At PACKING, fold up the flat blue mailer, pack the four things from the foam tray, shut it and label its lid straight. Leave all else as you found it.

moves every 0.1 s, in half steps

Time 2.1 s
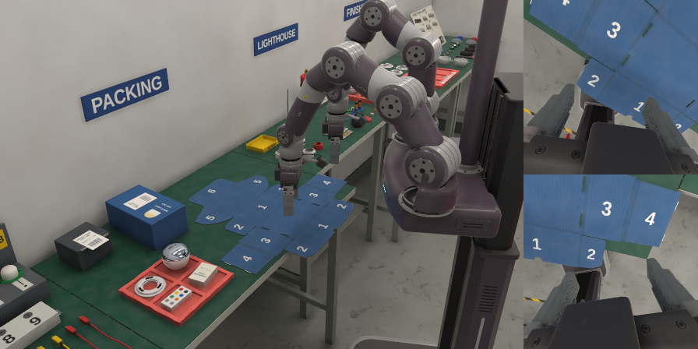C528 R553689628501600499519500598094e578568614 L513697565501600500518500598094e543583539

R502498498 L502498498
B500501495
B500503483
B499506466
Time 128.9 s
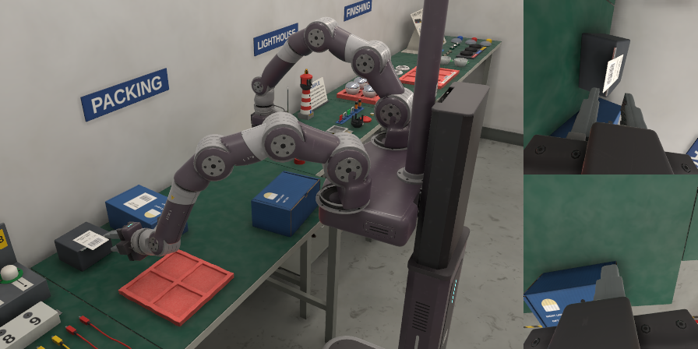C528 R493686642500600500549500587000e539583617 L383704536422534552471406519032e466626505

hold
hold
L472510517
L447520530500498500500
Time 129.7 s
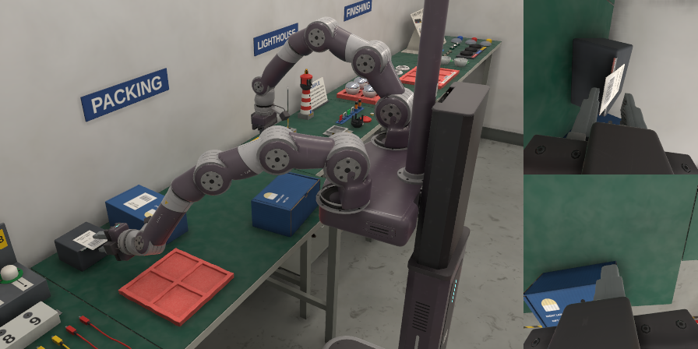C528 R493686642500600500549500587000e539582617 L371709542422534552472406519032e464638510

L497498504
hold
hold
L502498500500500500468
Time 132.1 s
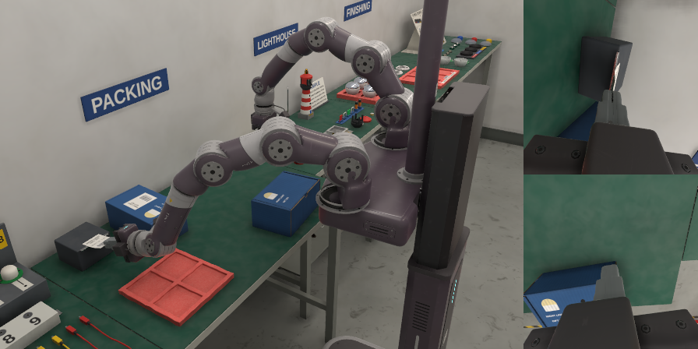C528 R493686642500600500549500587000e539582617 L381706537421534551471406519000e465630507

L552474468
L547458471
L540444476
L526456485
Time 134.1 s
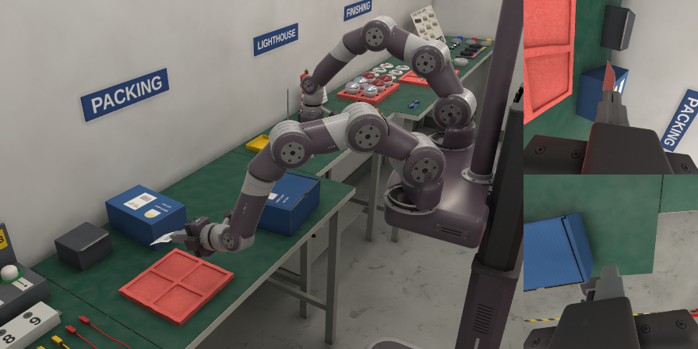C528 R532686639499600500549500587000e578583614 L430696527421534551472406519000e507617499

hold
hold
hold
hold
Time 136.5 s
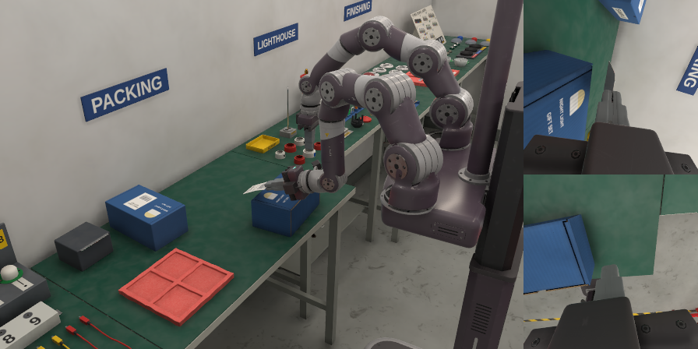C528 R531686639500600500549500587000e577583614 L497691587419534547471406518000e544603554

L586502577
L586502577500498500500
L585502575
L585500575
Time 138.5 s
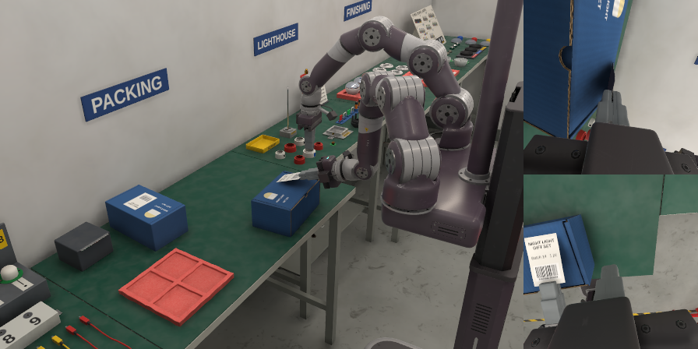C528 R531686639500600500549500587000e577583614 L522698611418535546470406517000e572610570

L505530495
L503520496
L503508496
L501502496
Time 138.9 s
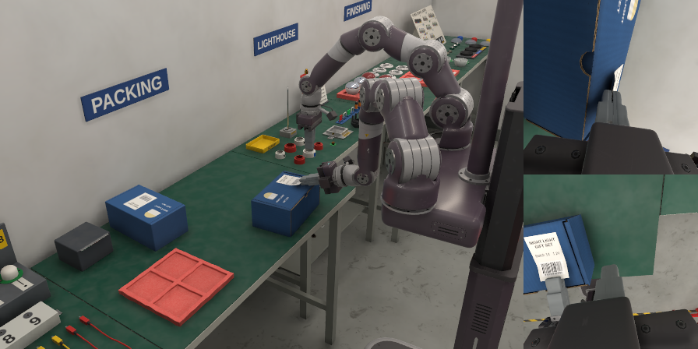C528 R531686639500600500549500587000e577583614 L523702610418535546470406517000e572614571

hold
hold
L500494498500500500512
L501490496
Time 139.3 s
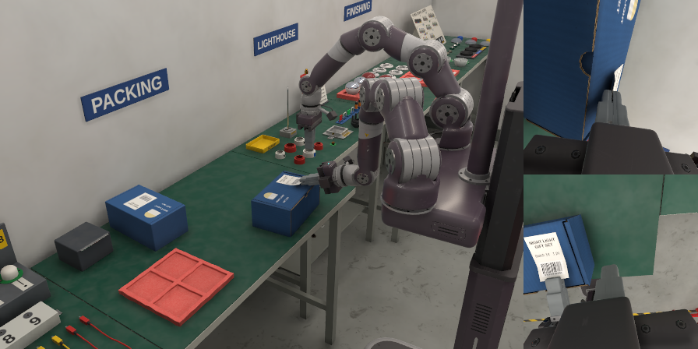C528 R531686639500600500549500587000e577583614 L523702610418535546470406517011e572614571

L503490496
L507492493
L516492491
L524492484
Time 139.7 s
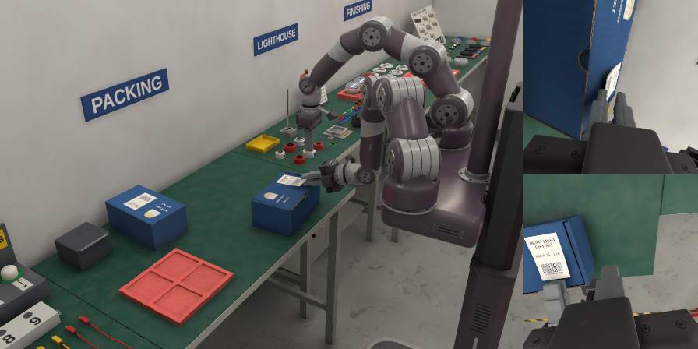C528 R531686639500600500549500587000e577583614 L525700609418535546470406517012e573613571

L528490481
L526486475
L494478450
L458470424
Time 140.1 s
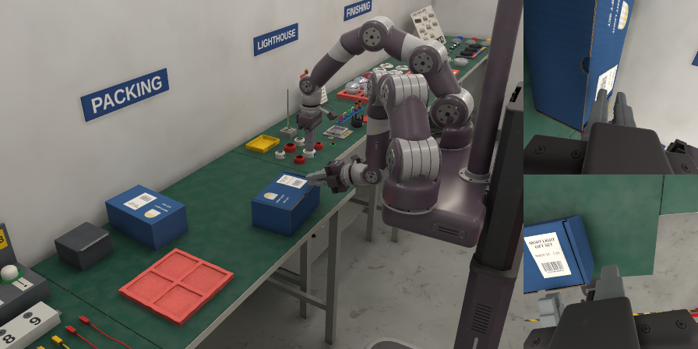C528 R532686639500600500549500587000e577583614 L527697601418535546470406517012e576609569

L440474406
Re500502500 L437480401502498500500e428484473
L437484399
R497498493 L437484399500498502540
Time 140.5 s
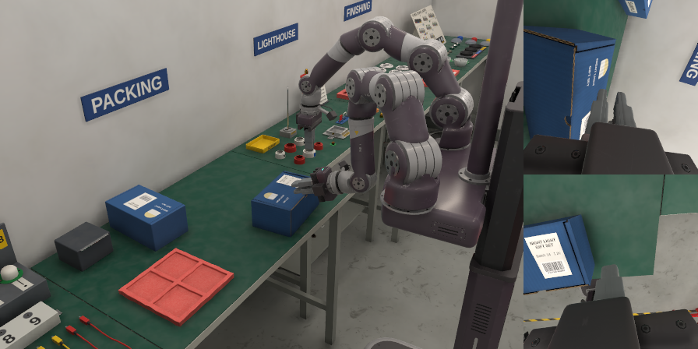C528 R531686639500600500549500587000e577583614 L514692581418535546470406517012e562604562

R470508465 L437484399500500502540
R438518434 L437484399500500502540
R423526417 L435484399502498502540
R422530414 L436484397502498500533
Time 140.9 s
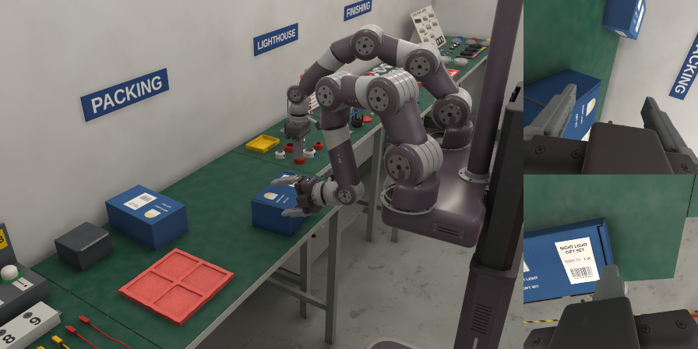C528 R519691626501600500549499587000e571587609 L501689561418534546470406517094e541603547

R435548421 L437484399
R449560432 L444484407500500502500
R472556457 L465488440
R491544484
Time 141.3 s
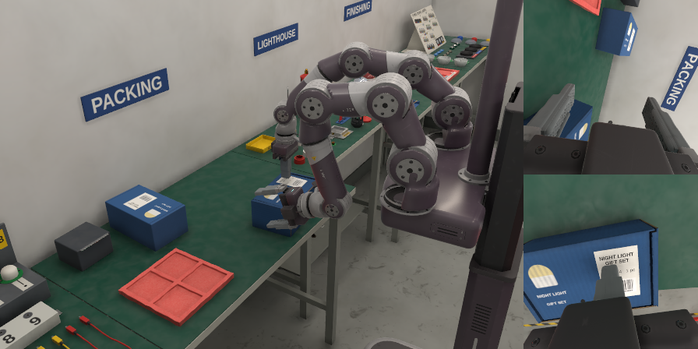C528 R510702614501600501549499587000e562598602 L491687545418534546470406517094e526600524

R502530500
R505522505 L504498503
R502512502
hold
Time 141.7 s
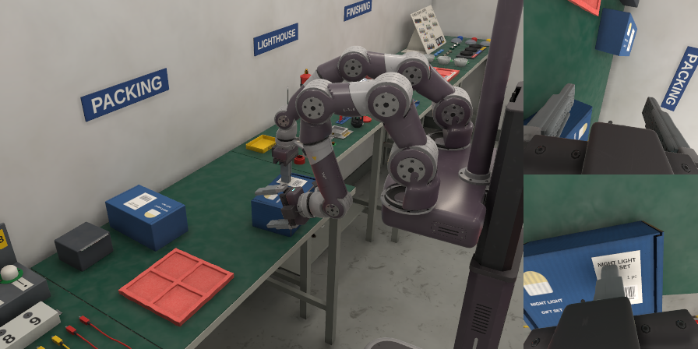C528 R510705614500600500549500587000e560601603 L491687545418534546470406517094e526600523

hold
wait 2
L500498502
L501500504
L501500504
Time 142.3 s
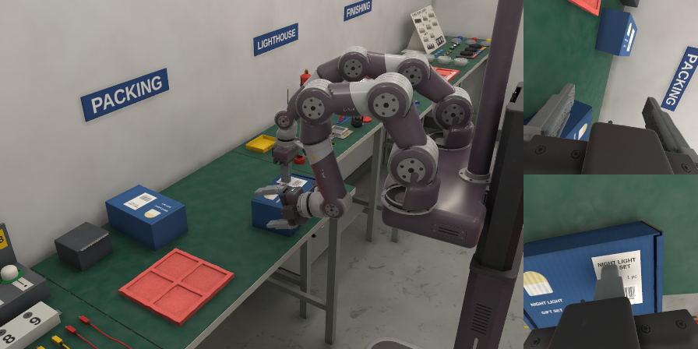C528 R510705614500600500549500587000e560601603 L491687546418534546470406517094e526601524

hold
hold
hold
R505488497
R512474492
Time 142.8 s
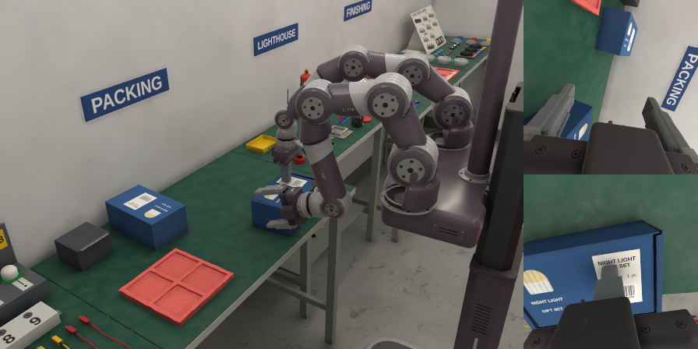C528 R510704614500600500549500587000e561601603 L491688546418534546470406517094e526601524

R530474482
R548486473
R542502476
R523516488
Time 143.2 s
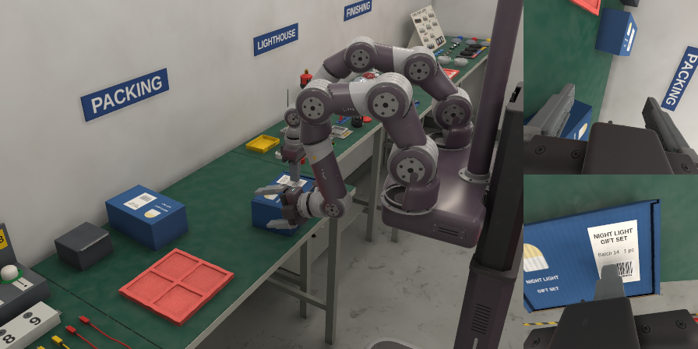C528 R518702610500600501549500587000e564594600 L491687546418534546470406517094e526601524

R507522497
R502522500
R502512498
hold
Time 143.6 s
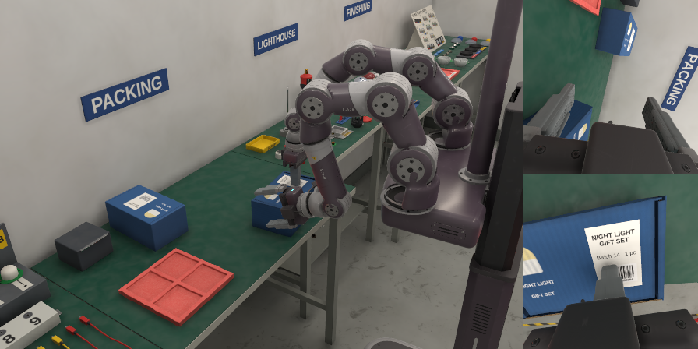C528 R518706610500600500549500587000e563596600 L491687546418534546470406517094e526601524

hold
hold
R502468498498500500540
R503432496498500500540
R504412491500500500540
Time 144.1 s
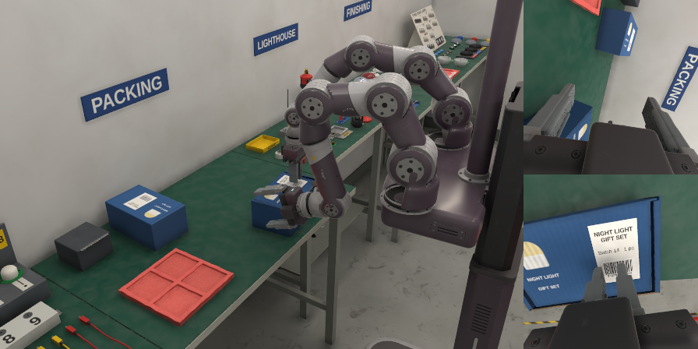C528 R518701610500600500549500587019e566591600 L491688546418534546470406517094e526601524

R508414481500500500540
R507414475500500500540
R505422475500500500522
R506450483
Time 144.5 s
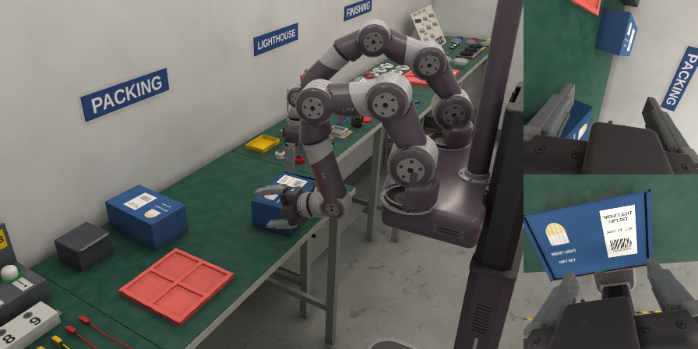C528 R519682605499600500549500587094e572581596 L491687546418534546470406517094e526601524

R504480493
hold
hold
hold
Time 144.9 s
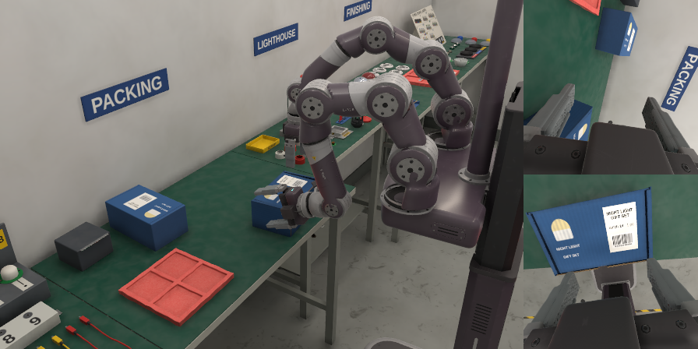C528 R519680604500600500549500587094e573579595 L491687546418534546470406517094e526601524

hold
R504496499
hold
hold
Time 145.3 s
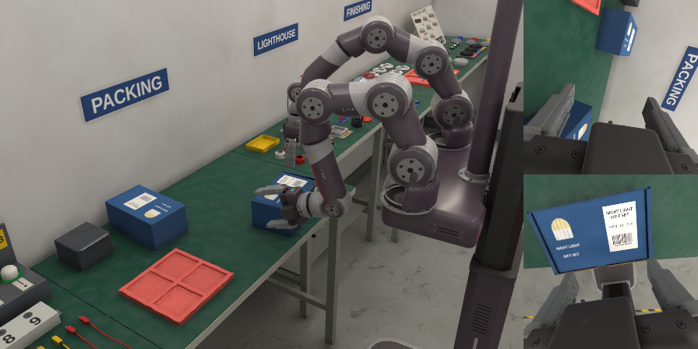C528 R519680604500600500549500587094e574579595 L491687546418534546470406517094e526601524

hold
hold
hold
hold
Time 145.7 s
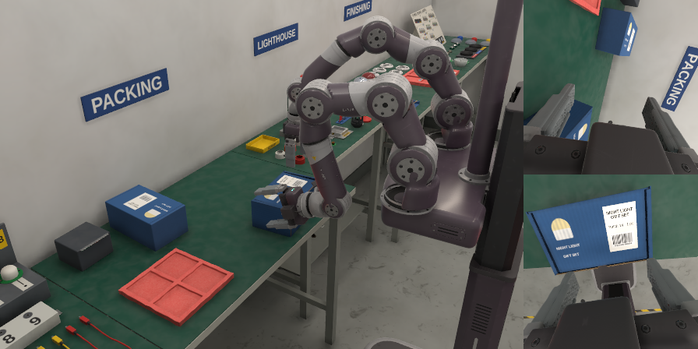C528 R519680604500600500549500587094e574579595 L491687546418534546470406517094e526601524

hold
hold
hold
hold
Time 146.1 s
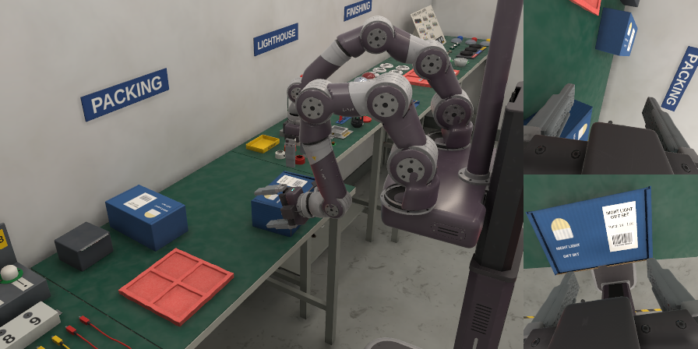C528 R519680604500600500549500587094e574579595 L491687546418534546470406517094e526601524

done
